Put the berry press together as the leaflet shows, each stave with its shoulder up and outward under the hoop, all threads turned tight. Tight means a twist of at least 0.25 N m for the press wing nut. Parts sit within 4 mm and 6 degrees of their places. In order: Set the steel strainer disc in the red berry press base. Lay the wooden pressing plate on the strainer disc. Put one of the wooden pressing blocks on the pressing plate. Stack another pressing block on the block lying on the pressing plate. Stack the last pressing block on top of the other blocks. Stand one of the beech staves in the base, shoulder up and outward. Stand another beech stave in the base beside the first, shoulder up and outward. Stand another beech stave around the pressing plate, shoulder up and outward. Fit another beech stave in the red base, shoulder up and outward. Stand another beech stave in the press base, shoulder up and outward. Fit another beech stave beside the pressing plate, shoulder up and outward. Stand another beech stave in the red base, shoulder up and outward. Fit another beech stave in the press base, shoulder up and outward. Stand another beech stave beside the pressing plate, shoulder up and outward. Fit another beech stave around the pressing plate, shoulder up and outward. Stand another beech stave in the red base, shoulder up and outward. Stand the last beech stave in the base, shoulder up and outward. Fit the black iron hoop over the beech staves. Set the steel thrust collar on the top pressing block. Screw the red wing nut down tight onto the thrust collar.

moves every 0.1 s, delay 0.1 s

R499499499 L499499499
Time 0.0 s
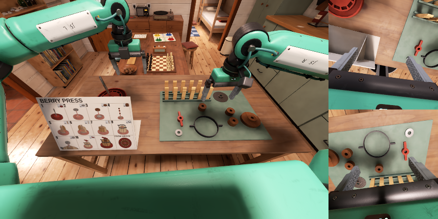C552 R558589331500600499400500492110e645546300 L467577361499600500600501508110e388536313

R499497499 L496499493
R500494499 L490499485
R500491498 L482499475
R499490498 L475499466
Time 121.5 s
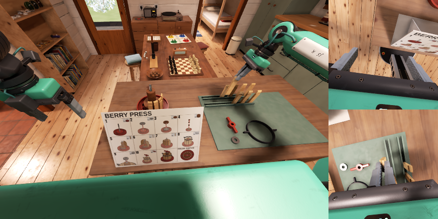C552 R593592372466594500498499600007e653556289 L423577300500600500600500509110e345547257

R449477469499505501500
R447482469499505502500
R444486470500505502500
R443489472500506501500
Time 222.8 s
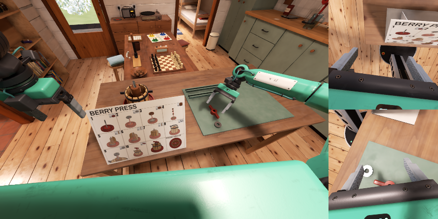C552 R579632349452575455431499572090e650567294 L423577300500600500600500509110e344547257

R525523478495496505500
R517520484497498502500
R510517489
R505511494
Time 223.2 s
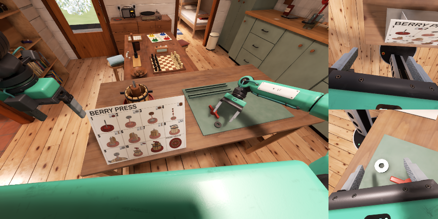C552 R587641342450570449429500570090e652570290 L423577300500600500600500509110e344547257

hold
R500500499
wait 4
R499499499
R498499499
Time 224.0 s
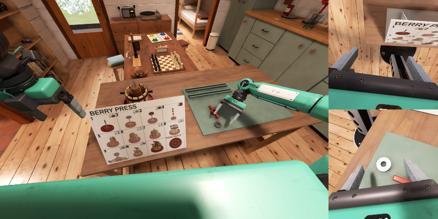C552 R588643341451570449429500570090e652571289 L423577300500600500600500509110e345547257

hold
hold
hold
R499506496501499501474e499499502
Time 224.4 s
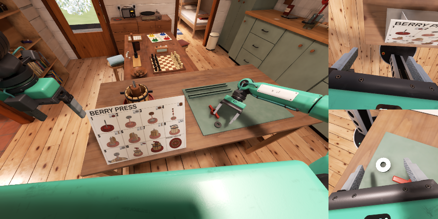C552 R588643341451570449428500570090e652571290 L423577300500600500600500509110e345547257

R497513493501499501467
R495518492
R494519491
R495517492
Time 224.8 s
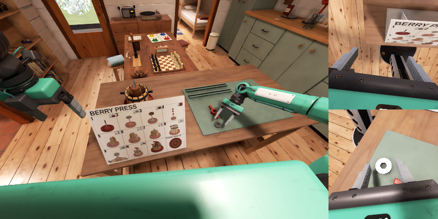C552 R586650339450570449428499569057e652572290 L423577300500600500600500509110e345547257

R496513494
R497508496
R498504497500500499460
R499501499500500499460
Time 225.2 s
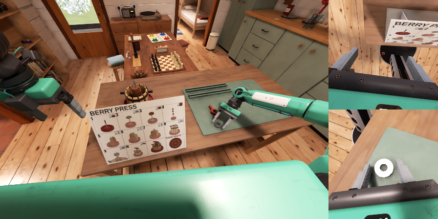C552 R585654337451571449428500569044e651574290 L423577300500600500600500509110e345547257

R499500499500500500460
R499499499500500500490
R499498500500500500490
R493493502500500500490
R486485505
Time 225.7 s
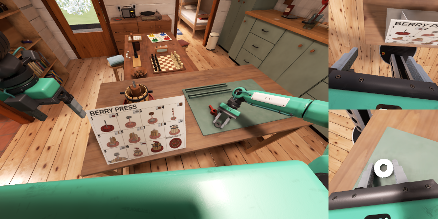C552 R583653337451570449428500569040e651574291 L423577300500600500600500509110e344547257

R474479509
R464475514501501500500
R454472518500502501500e485495524
R449469521500503501500e480494530
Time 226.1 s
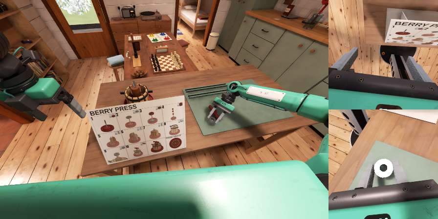C552 R569644343450571450429500570040e647572298 L423577300500600500600500509110e345547257

R447468522500503500500e476494533
R447468522500503500500
R448469522500503501500
R448469522500503501500
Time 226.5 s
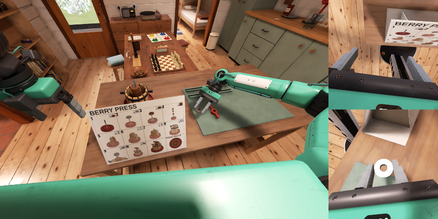C552 R547630352448570451432500573040e637570311 L423576300500600500600500509110e345547257

R447469522501503501500
R447469522501503500500e464490531
R446470521500503500500e462487530
R446470521500503500500
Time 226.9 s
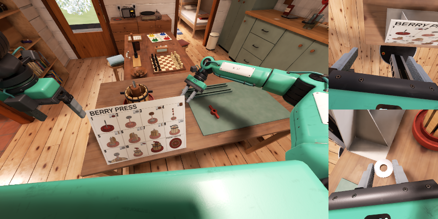C552 R527620361447571453434500575040e626568320 L423577300500600500600500509110e345547257

R447472521500503501500
R447470522501503501500
R447473521501504501500
R446474521500504500500e449487521
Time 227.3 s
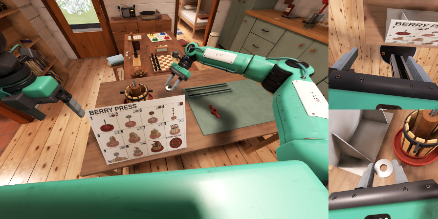C552 R502605371444571456438500578040e604561334 L423576300500600500600500509110e345547257

R450477519500503500500
R455480517
R463485514501502501500
R469487511
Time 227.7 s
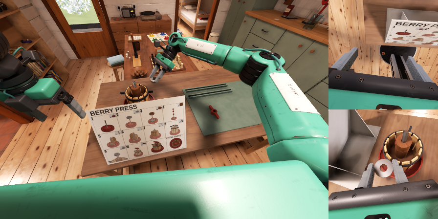C552 R482598379443571458440500580040e584558339 L423577300500600500600500509110e345547256

R478490508
R485493505
R493496502
hold
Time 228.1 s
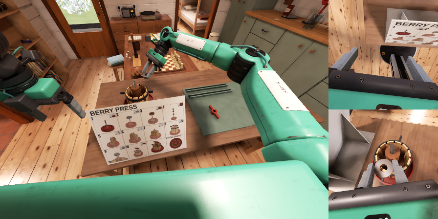C552 R474596381443571458441499581040e576557341 L423577300500600500600500509110e345547256

hold
hold
hold
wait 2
R502499499
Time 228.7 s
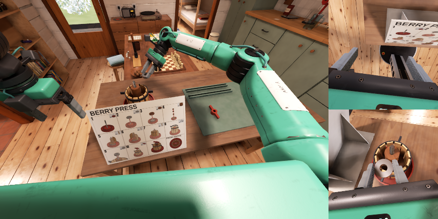C552 R474596381443571459441499581040e576557341 L423577300500600500600500509110e345547256

hold
R502499499
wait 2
R491499496
R480500494
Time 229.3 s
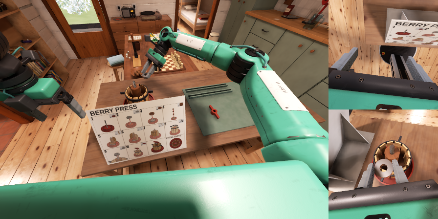C552 R473596381442571459441499581040e575557341 L423577300500600500600500509110e345547256

R471502492
R468503492
R470503492
R476503494
